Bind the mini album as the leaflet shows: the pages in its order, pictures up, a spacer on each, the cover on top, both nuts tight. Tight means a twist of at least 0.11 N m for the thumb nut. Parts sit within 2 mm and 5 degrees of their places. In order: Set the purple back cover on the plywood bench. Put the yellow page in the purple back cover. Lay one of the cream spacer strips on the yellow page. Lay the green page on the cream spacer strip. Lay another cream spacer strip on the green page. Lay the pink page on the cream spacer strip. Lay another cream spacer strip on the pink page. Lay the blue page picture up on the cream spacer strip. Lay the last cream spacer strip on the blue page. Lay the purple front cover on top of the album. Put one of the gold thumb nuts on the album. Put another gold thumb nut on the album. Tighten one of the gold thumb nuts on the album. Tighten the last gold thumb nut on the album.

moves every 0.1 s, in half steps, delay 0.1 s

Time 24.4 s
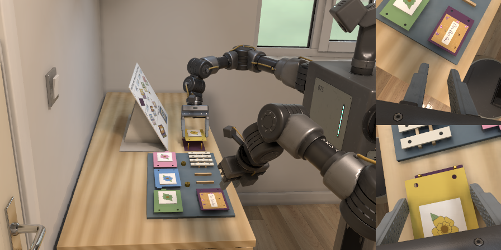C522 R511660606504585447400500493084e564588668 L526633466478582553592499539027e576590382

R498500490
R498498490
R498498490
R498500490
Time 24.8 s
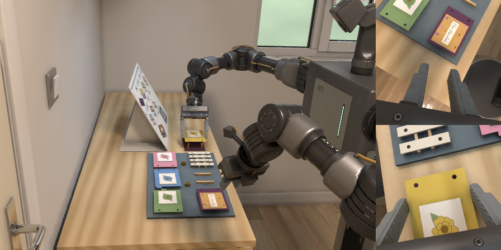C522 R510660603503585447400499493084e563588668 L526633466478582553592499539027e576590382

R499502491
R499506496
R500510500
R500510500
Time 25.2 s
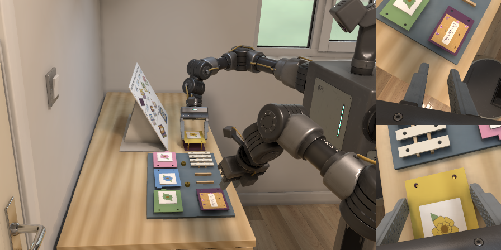C522 R510661602503585447400499493084e562589667 L526633466478582553592499539027e576590382

R500510500
R500510500
R500500500
hold
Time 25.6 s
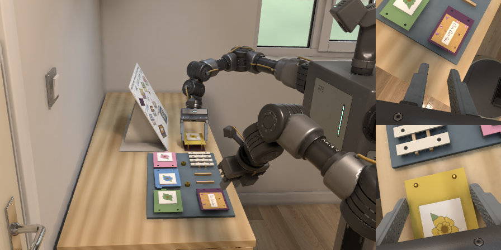C522 R510662602503585447400499493084e562590667 L526633466478582553592499539027e576590382

R500494500
hold
hold
hold
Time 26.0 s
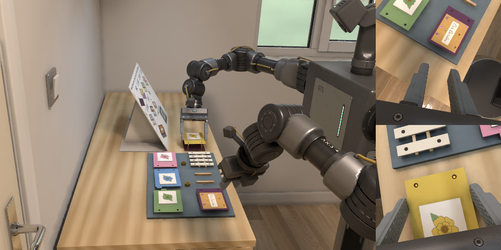C522 R510662602503585447400499493084e562589667 L526633466478582553592499539027e576590382

R499492506
R499484513
R498486521
R498494526501498502500
R499500520
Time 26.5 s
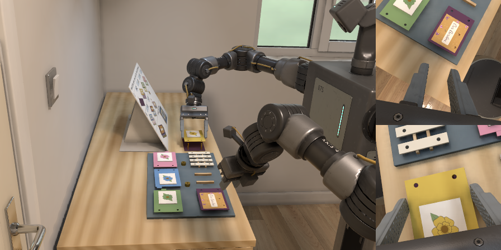C522 R510660605503585447400499493084e564588668 L526633466478582553592499539027e576590382

hold
hold
hold
hold
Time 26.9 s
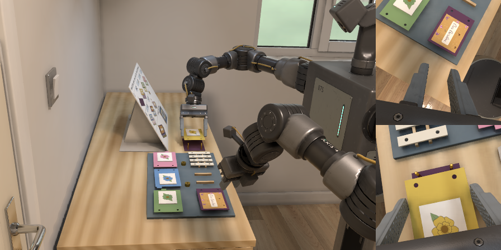C522 R510660607503585448400499492084e564588668 L526633466478582553592499539027e576590382

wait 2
R501500497
R500500493
R500500490
R502500489502502499500
R501500487
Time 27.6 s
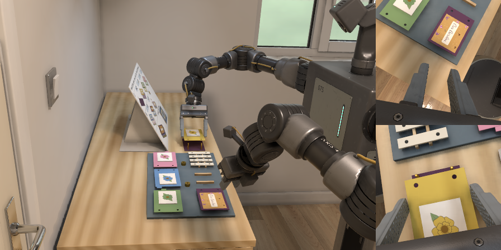C522 R510660606503585448400499492084e563588668 L526633466478582553592499539027e576590382

R501500487
R501500487
R502500489
R502502492
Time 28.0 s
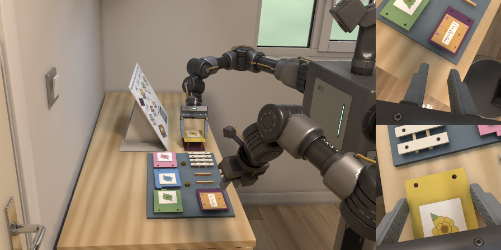C522 R510660603503585448400499493084e562589667 L526633466478582553592499539027e576590382

R499506496
R499510498
R500510500
R501510502
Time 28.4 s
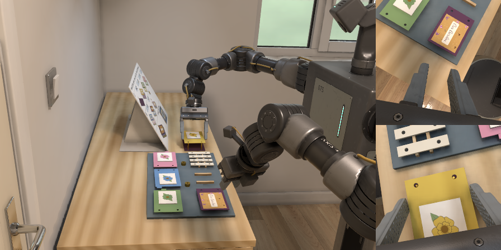C522 R510661602503585448400499493084e562589667 L526633466478582553592499539027e576590382

R501510502
R500510500
R500510500
R500510500
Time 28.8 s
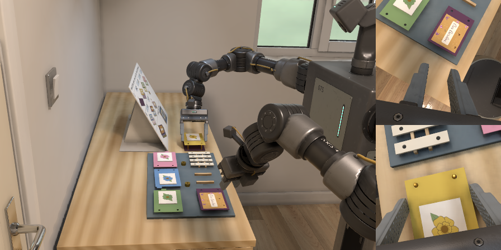C522 R510664602503585448400499493084e562590667 L526633466478582553592499539027e576590382

R500510500
R500498500
hold
R500498500
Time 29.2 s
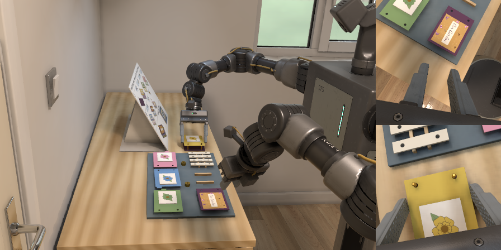C522 R510664602503585448400499493084e562590667 L526633466478582553592499539027e576590382

hold
hold
hold
R502498499503500501500
R502498499507502503500
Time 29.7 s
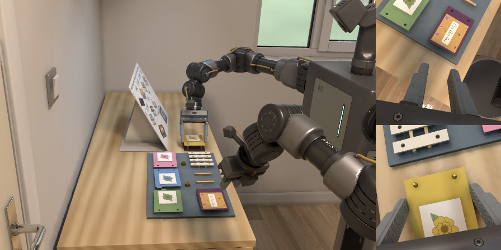C522 R510664602503586448400499493084e561590667 L526633466478582553592499539027e576590382

R500498500509502503500
R500502500
R500506500
R500510500
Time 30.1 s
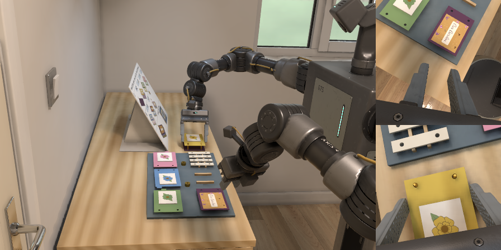C522 R510664602501588452400498494084e561590667 L526633466478582553592499539027e576590382

R500510500
R502510499
R502508499
R502508499
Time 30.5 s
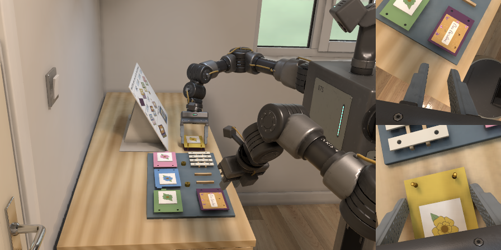C522 R510666602501588452400498494084e561591666 L526633466478582553592499539027e576590382

R500508500500500500510
R500506500500500500508
hold
hold
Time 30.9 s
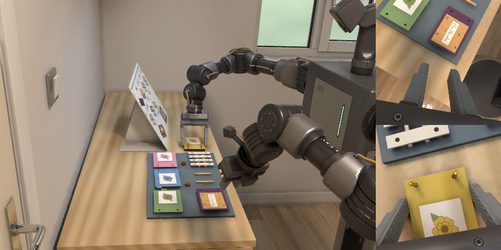C522 R510668602501588452400498494094e561591666 L526633466478582553592499539027e576590382

hold
hold
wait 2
R500476500
R500454500
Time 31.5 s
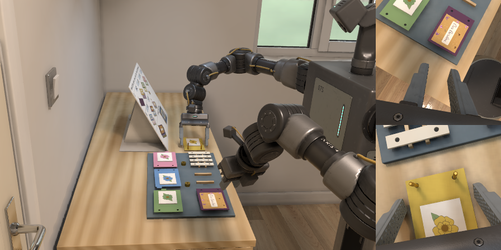C522 R510668602501588452400498494092e561591667 L526633466478582553592499539027e576590382

R501440494
R503444486
R506462457499500498500
R509482425496500498500
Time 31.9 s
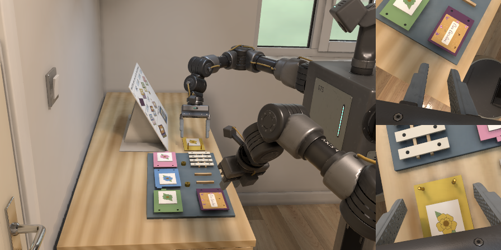C522 R510656600501588452400498494092e560587666 L526633466478582553592499539027e576590382

R513494406495500496500
R515498399493500497500e461500469
R516500394
R516502397494500499500
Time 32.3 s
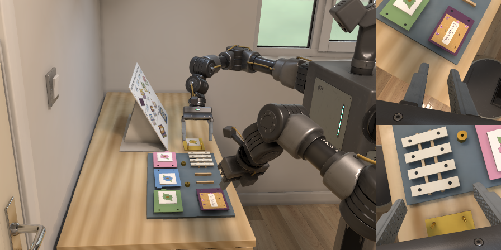C522 R513655580503586449400500494092e552588659 L526633466478582553592499539027e576590382

R515508399
R513512410497500499500
R510512430
R507508451
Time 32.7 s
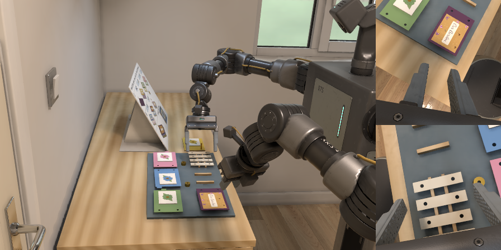C522 R515657560503585448400500494092e542590650 L526633466478582553592499539027e576590382

R505504475
R502502492
R500500500
hold
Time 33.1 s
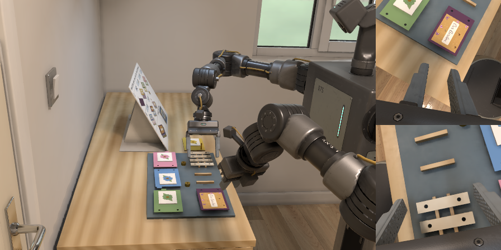C522 R516658556503585447400500494092e540591647 L526633466478582553592499539027e576590382

R500502500
R498516501500498500500
R498530501
R499534503500498500500
R499530503
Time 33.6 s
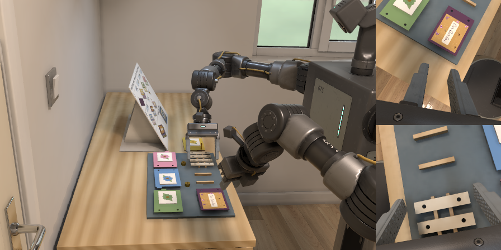C522 R516663556504585447400500493092e540594647 L526633466478582553592499539027e576590382

R500518500
hold
hold
R501500502500500500487
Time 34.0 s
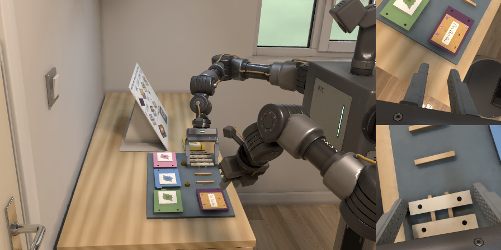C522 R516665556504585447400500493092e540595647 L526633466478582553592499539027e576590382

hold
R500500500
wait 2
R500500500500500500494
hold
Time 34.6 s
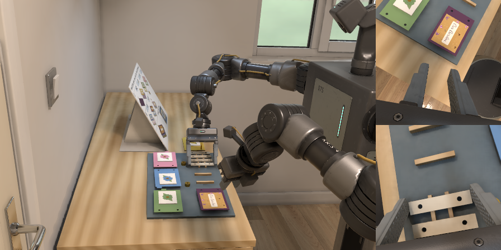C522 R516665556504585447400500493084e540595647 L526633466478582553592499539027e576590382

hold
R500478500
R499458506
R497454524
R493464546e524472532
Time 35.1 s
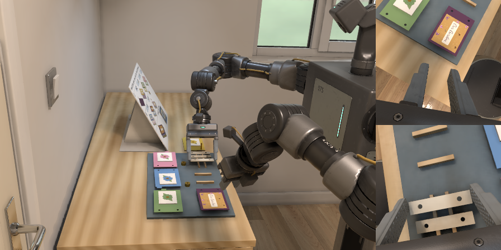C522 R515658559504585447400500493084e541592649 L526633466478582553592499539027e576590382

R490480573
R487494590
R486502600
R487502597
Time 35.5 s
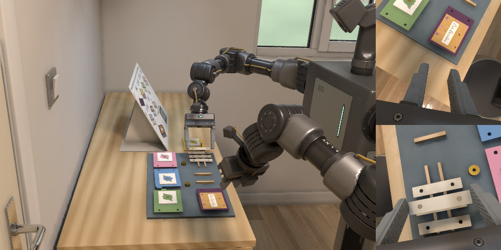C522 R513656575504585447400500493084e551589659 L526633466478582553592499539027e576590382

R487502587
R490504573
R492508562
R491510557500502500500
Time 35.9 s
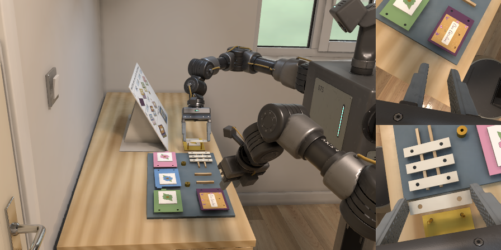C522 R511657592504585447400500493084e558589665 L526633466478582553592499539027e576590382

R493512549
R494510541
R498506521
hold
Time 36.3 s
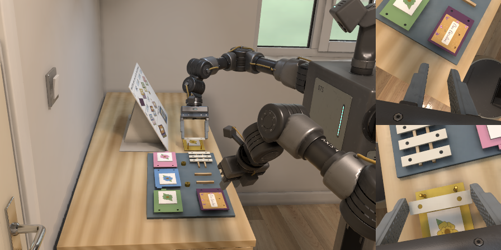C522 R510659600504585447400500493084e561590667 L526633466478582553592499539027e576590382

R500500500
hold
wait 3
R501500497
R501500494
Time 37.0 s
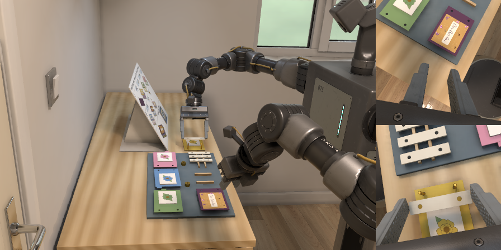C522 R510659600504585447400500493084e561590667 L526633466478582553592499539027e576590382

R502500492
R500500490
R502502489
R503502491
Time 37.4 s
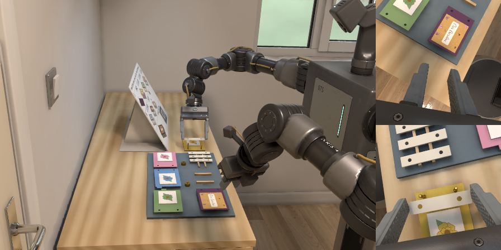C522 R510659598503585447400500493084e560590666 L526633466478582553592499539027e576590382

R502500492500498500500
R500500490
R500500490
R502500492e496494501
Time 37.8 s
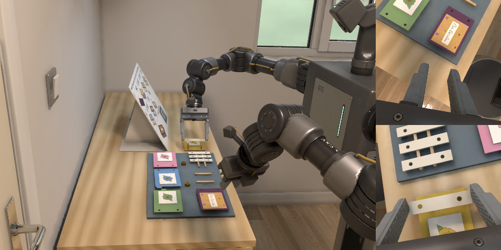C522 R510659596504585447400500492084e559590666 L526633466478582553592499539027e576590382

R503502493
R502506496
R502510499
R500512500
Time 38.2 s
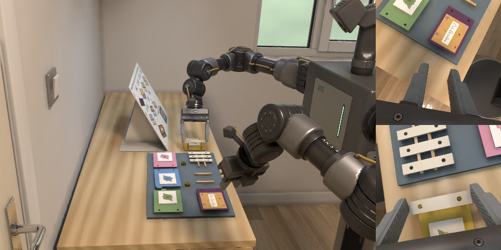C522 R511660595504585447400500492084e559590665 L526633466478582553592499539027e576590382

R498510501
R500510500
R500510500
R500510500
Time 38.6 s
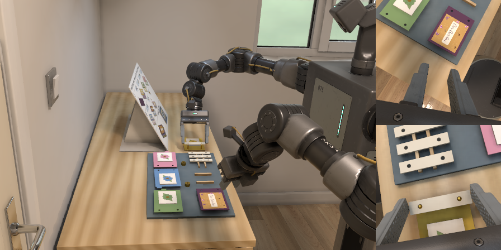C522 R510663595504585447400500492084e559591665 L526633466478582553592499539027e576590382

R500510500
R500510500
R500510500
R500510500
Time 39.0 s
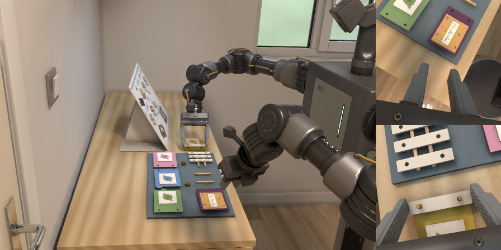C522 R510665595504585447400500492084e559592665 L526633466478582553592499539027e576590382

R500512500
R500510500
R500508500500500500510
R500504500500500500508
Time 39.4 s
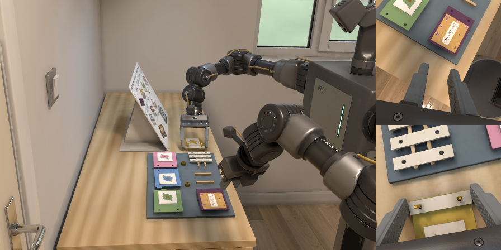C522 R510667595504585447400500493084e558592665 L526633466478582553592499539027e576590382

hold
hold
hold
hold
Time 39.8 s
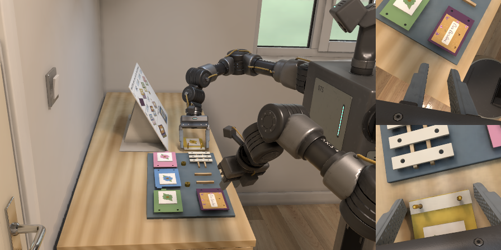C522 R510667595504585447400500493092e558593665 L526633466478582553592499539027e576590382

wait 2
R502476499
R502450499
R499438491
R496444476
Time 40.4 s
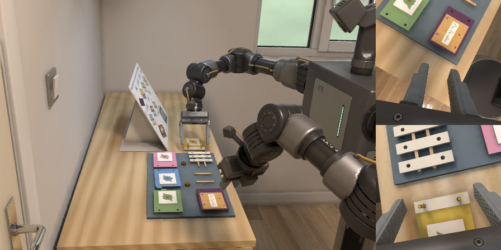C522 R510659594504585447400500493092e559590665 L526633466478582553592499539027e576590382

R488466445
R482488415
R479498396497500499500e441498446
R477500389
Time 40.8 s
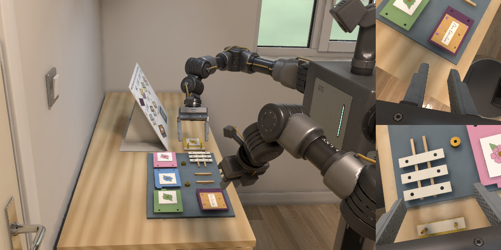C522 R507655579504584446400500493092e550588658 L526633466478582553592499539027e576590382

R478500391
R478500391
R476498392498502501500
R476500392
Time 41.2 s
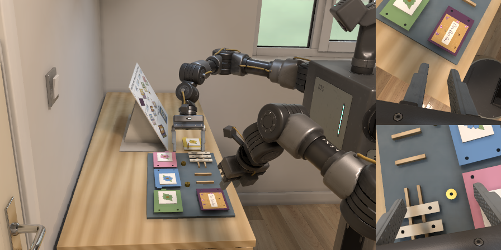C522 R502655556504584446400500493092e536589642 L526633466478582553592499539027e576589382

R479500393497500499500
R479500393
R478500391498502501500
R477500389497502502500e463498409
